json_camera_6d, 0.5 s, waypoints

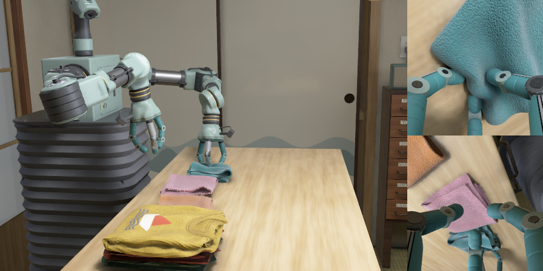R -151 35 1451, 19 93 31, -35 -23 91, 34, tips 0 -25 147, 22 13 147, -22 13 147. L 23 110 1723, -2 100 -6, -19 -6 -98, 30, tips 0 25 145, 20 -12 145, -19 -11 146. Base. Camera 1290, -3 -98 -20
{"right": {"position": [-0.151, 0.035, 1.451], "rotation": [-0.918, 0.277, -0.283, -0.349, -0.229, 0.909], "gripper": 0.034, "thumb": [0.000, -0.025, 0.147], "index": [0.022, 0.013, 0.147], "middle": [-0.022, 0.013, 0.147]}, "left": {"position": [0.023, 0.110, 1.723], "rotation": [0.981, 0.005, -0.193, -0.192, -0.063, -0.979], "gripper": 0.030, "thumb": [0.000, 0.025, 0.145], "index": [0.020, -0.012, 0.145], "middle": [-0.019, -0.011, 0.146]}, "base": [0.000, 0.000, 0.000]}

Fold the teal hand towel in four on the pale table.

{"right": {"position": [-0.151, 0.035, 1.451], "rotation": [-0.917, 0.283, -0.281, -0.350, -0.234, 0.907], "gripper": 0.035, "thumb": [0.000, -0.025, 0.147], "index": [0.023, 0.013, 0.147], "middle": [-0.023, 0.013, 0.147]}, "left": {"position": [0.022, 0.112, 1.718], "rotation": [0.981, 0.007, -0.193, -0.191, -0.107, -0.976], "gripper": 0.000, "thumb": [0.000, 0.007, 0.139], "index": [-0.002, 0.001, 0.135], "middle": [0.002, 0.001, 0.135]}, "base": [0.000, 0.000, 0.000]}
